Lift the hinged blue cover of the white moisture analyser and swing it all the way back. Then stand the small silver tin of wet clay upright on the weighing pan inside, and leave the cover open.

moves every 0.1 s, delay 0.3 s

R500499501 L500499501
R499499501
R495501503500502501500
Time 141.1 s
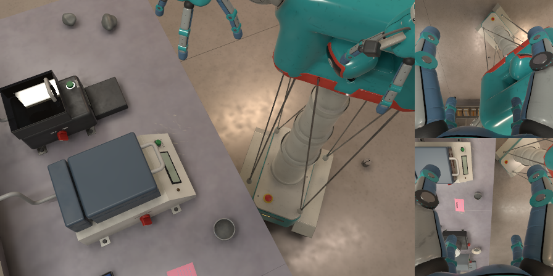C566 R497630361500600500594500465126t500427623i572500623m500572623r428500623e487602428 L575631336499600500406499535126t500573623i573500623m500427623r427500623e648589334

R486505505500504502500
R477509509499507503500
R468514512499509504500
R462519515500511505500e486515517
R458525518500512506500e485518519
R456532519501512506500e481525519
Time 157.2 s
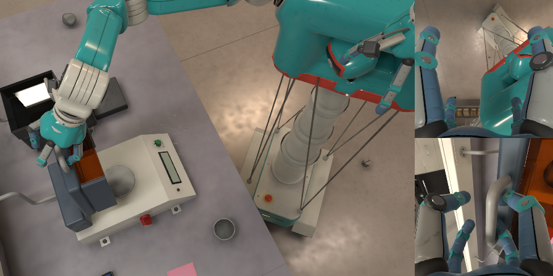C566 R421681320448582476582541460053t500465624i533500623m500532624r469500624e457658402 L575631335499600500406499535126t500573623i573500623m500427623r427500623e648589334

hold
R501498501i500500501
R505488502
R511478505
R522473511500499499500
R533475517501497499500
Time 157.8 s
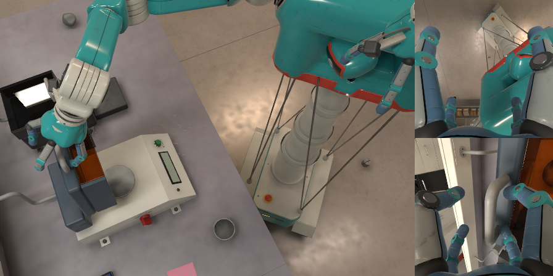C566 R422681321448582476582541460068t500459623i541500623m500541623r459500623e457658402 L575631336499600500406499535126t500573623i573500623m500427623r427500623e648589334

R542484521501495499500
R547495522502493498500
R550506518503492498500
R550514512503491498500
R548522504503490497500
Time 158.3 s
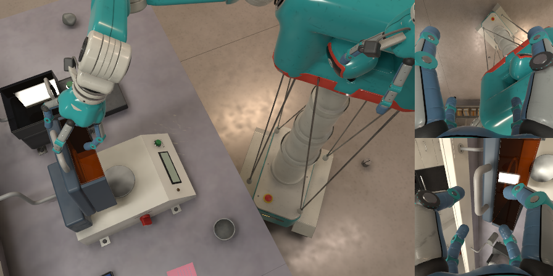C566 R436670327450582474584540464068t500459623i541500624m500541623r459500623e457653407 L575631336499600500406499535126t500573623i573500623m500427623r427500623e648589334

R544528497503490497500e500508493
R540534491503490497500e500513488
R538536488503489497500e501519483
R536538486503489497500
R535538486503489497500
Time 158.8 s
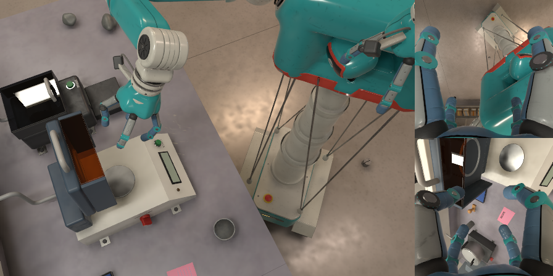C566 R461679331457585471590539481068t500459623i541500624m500541623r459500623e456655410 L575631336499600500406499535126t500573623i573500623m500427623r427500623e648589334

R535538486503488497500
R536537486503488497500
R536537486503489497500
R535537486503489497500
R535537486503489497500
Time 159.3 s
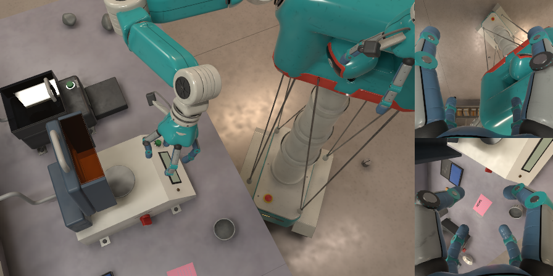C566 R481700324468589468594534502068t500459623i541500624m500541623r459500623e458666400 L575631336499600500406499535126t500573623i573500623m500427623r427500623e648589334

R535537486502489498500
R534537486502489498500
R533538486503490497500
R530541485503490497500
R526543485502491498500
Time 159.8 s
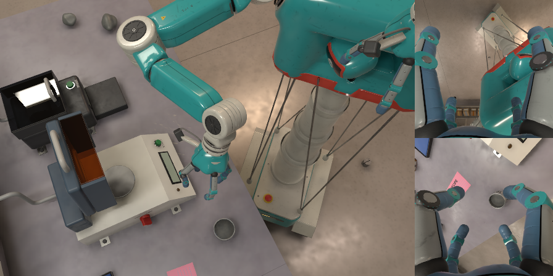C566 R502723315480593468592529526068t500459623i541500624m500541623r459500623e466683385 L575631336499600500406499535126t500573623i573500623m500427623r427500623e648589334

R518541486501492498500
R511538487501493498500e513515492
R505532490501495499500
R501525493500496500500
R500514496500498499500
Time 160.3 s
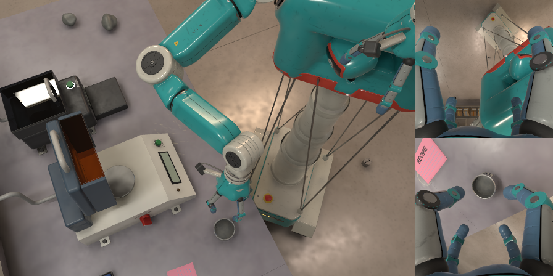C566 R515744308489595470588523541068t500459623i541500624m500541623r459500623e474693379 L575631335499600500406499535126t500573623i573500623m500427623r427500623e648589334

hold
R500498501500500500500
hold
R500500500t500496500i504500499m500504500r496500500
R498510497t500494500i505500499m500505500r495500500
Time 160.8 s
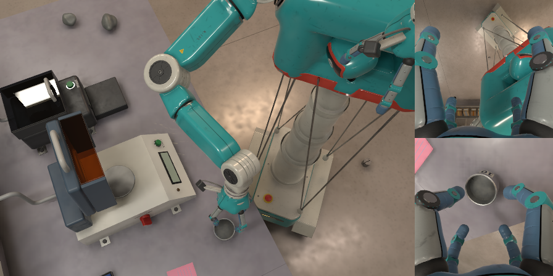C566 R517755304492595470586521546068t500459623i541500624m500541623r459500623e477697378 L575631336499600500406499535126t500573623i573500623m500427623r427500623e648589334

R496521493t500495500m500505500r495500500
R495528491i503500500
R496530491
R498525493
R499518495
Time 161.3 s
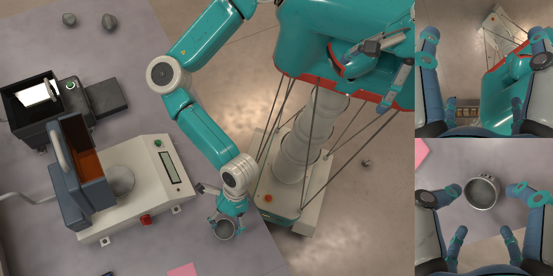C566 R516760303492595471586522547077t500455623i545500623m500545623r455500623e479699377 L575631336499600500406499535126t500573623i573500623m500427623r427500623e648589334

R499508498
R500502500
hold
hold
Rt500504500i496500500m500496500r504500500
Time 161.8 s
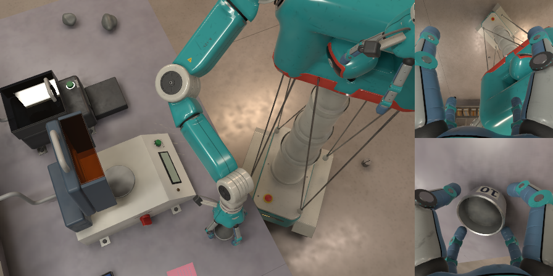C566 R514772299492595471586522547079t500454623i546500623m500546623r454500623e484704376 L575631336499600500406499535126t500573623i573500623m500427623r427500623e648589334

Rt500512500i488500500m500488500r512500500
Rt500512500i488500500
Rt500512500i488500500m500488500r512500500
Rt500503499i495500499m500495499r505500499
Rt500506499i491500498m500491498r509500498
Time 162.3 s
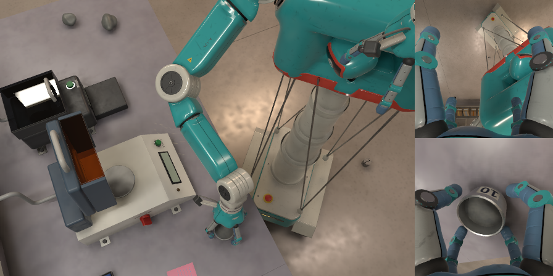C566 R514772299492595470586522547071t500458623i543500623m500543623r457500623e484704376 L575631336499600500406499535126t500573623i573500623m500427623r427500623e648589334

R500497501
R500489500i493500498
R500478500
R501465500500503500500
R499456502500507500500
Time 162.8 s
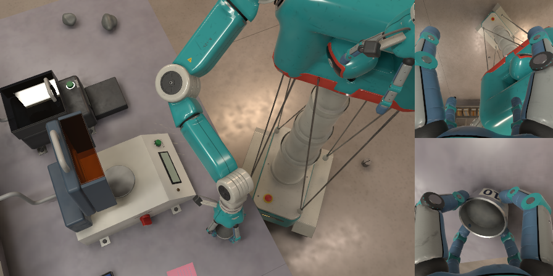C566 R514772299492595471586522547054t500467623i533500623m500534623r466500623e484704376 L575631336499600500406499535126t500573623i573500623m500427623r427500623e648589334

R494450506500511500500
R486450511500514500500
R474460519500517500500e479480514
R464472527500518500500
R458486531500519500500
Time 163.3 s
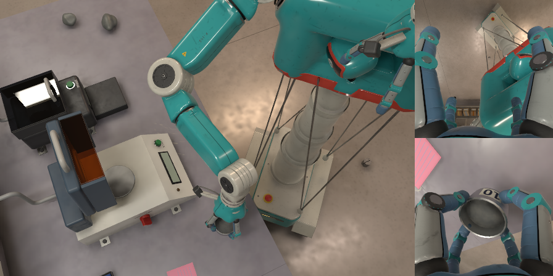C566 R513754300489595471590522538054t500467623i533500623m500534623r466500623e479697375 L575631335499600500406499535126t500573623i573500623m500427623r427500623e648589334

R456495532500519500500
R455500533501519500500
R455501533501519500500
R455501533500518500500
R455500532500517500500
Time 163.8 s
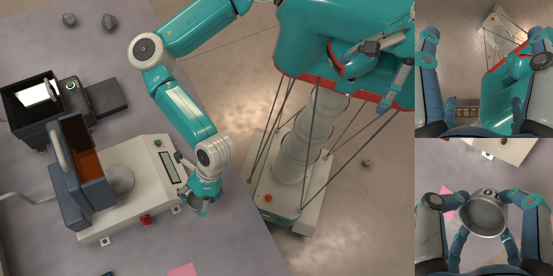C566 R493741313480595476597522506054t500467623i533500623m500534623r466500623e467689388 L575631336499600500406499535126t500573623i573500623m500427623r427500623e648588334

R458500530500515500500
R463500527500513500500
R470500523500510501500
R477499517500507501500
R487499510500504500500
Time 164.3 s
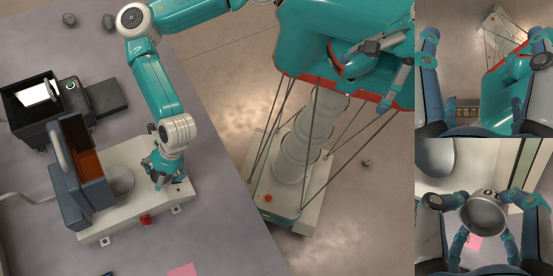C566 R469743330474595484594521475054t500467623i533500623m500534623r466500623e460685407 L575631336499600500406499535126t500573623i573500623m500427623r427500623e648588334

hold
hold
hold
hold
R491499496
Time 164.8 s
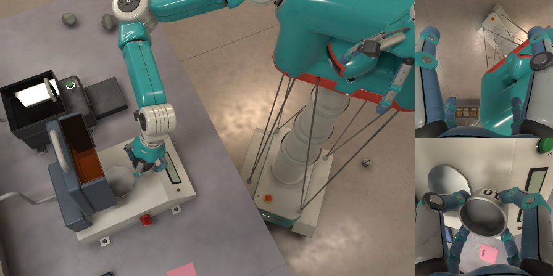C566 R459743338472595487591522464054t500467623i533500623m500534623r466500623e458682415 L575631336499600500406499535126t500573623i573500623m500427623r427500623e648588334

R482500492e500498493
R476500489e500497491
R473499488
R473500489
R476500490
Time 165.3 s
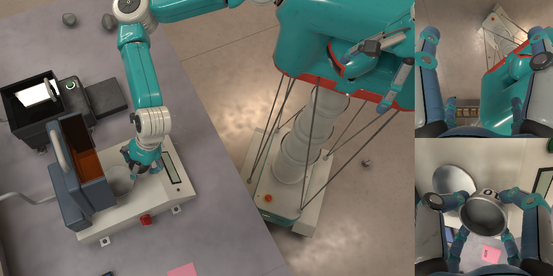C566 R455743336472595487591522464054t500467623i533500623m500534623r466500623e458681413 L575631336499600500406499535126t500573623i573500623m500427623r427500623e648588334

R481503492
R485506494
R491509496
R496510499
R500508500
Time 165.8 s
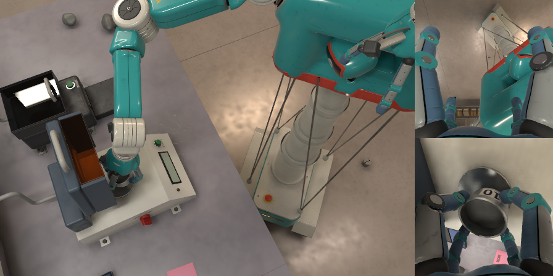C566 R442745330472595487591522464054t500467623i533500623m500534623r466500623e459682408 L575631336499600500406499535126t500573623i573500623m500427623r427500623e648588334

R501505500
R500502501
hold
hold
hold
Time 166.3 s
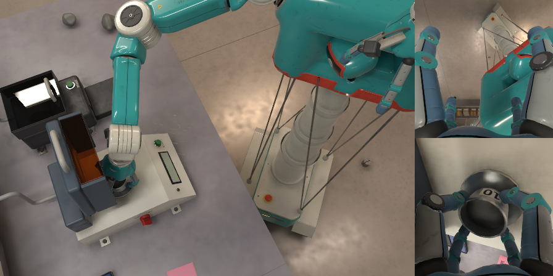C566 R439750328472595487591522464054t500467623i533500623m500534623r466500623e460684406 L575631336499600500406499535126t500573623i573500623m500427623r427500623e648588334

Rt500503499i497500500m500496499r504500499
Rt500499500i499500500m500499500r500500501
Rt500498500i501500500m500502500r498500500
Rt500497500i503500500m500503500r497500500
R500500501t500496500i504500500m500504500r496500499
Rt500492500i508500500m500508500r493500500
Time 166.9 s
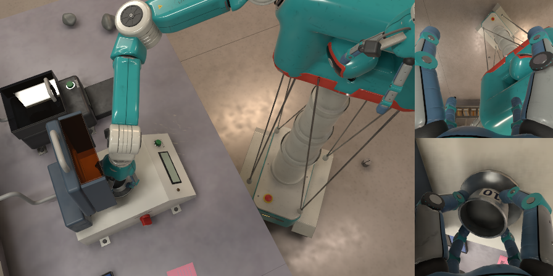C566 R439750328472595487591522464056t500465623i534500623m500535623r465500624e460685406 L575631336499600500406499535126t500573623i573500623m500427623r427500623e648588334

Rt500492500i508500500m500508500r492500500
Ri507500500m500508500
Ri506500501m500507500
Ri505500501
R502495501i505500501
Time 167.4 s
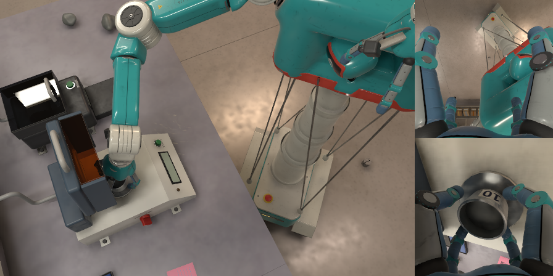C566 R439750328472595487591522464071t500457623i541500623m500541623r458500623e460685406 L575631336499600500406499535126t500573623i573500623m500427623r427500623e648588334

R504487503m500503500
R508477504i502500500m500500501
R514469507i499500500m500498500
R524470511
R535476516
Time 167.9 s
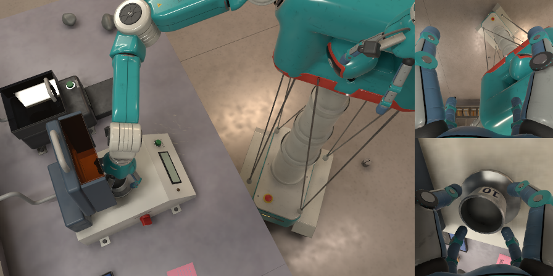C566 R440747329472595487591522464078t500456623i546500624m500547623r456500623e459684407 L575631335499600500406499535126t500573623i573500623m500427623r427500623e648588334

R541482520
R543485521
R542487520
R538488517
R532490515
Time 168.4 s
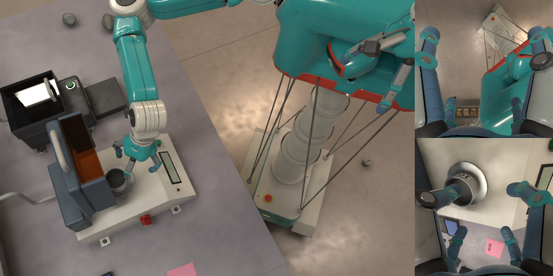C566 R457734337472595487591522464076t500456623i546500624m500545623r455500623e457677414 L575631336499600500406499535126t500573623i573500623m500427623r427500623e648588334

R525492512
R517494509
hold
R502498501
hold
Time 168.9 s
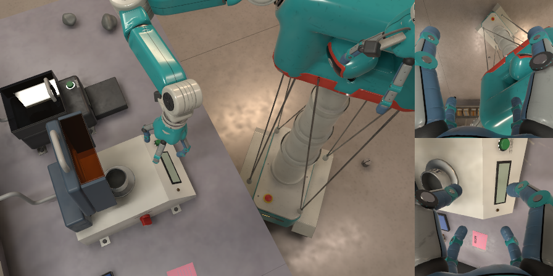C566 R474729345472595487591522464076t500456623i546500624m500545623r455500623e457675417 L575631336499600500406499535126t500573623i573500623m500427623r427500623e648588334

hold
hold
hold
hold
hold
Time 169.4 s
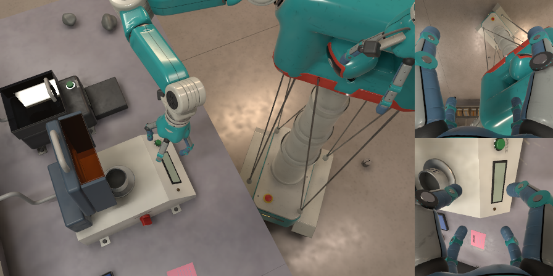C566 R475729345472595487591522464076t500456623i546500624m500545623r455500623e457675416 L575631336499600500406499535126t500573623i573500623m500427623r427500623e648588334

hold
hold
hold
hold
hold
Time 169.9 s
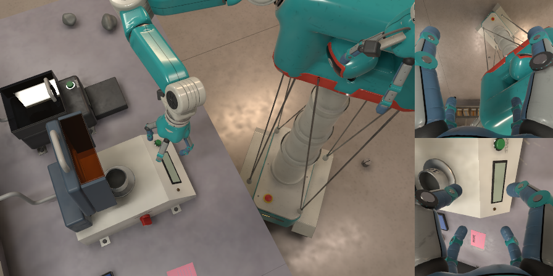C566 R475729345472595487591522464076t500456623i546500624m500545623r455500623e457675416 L575631336499600500406499535126t500573623i573500623m500427623r427500623e648588334

done
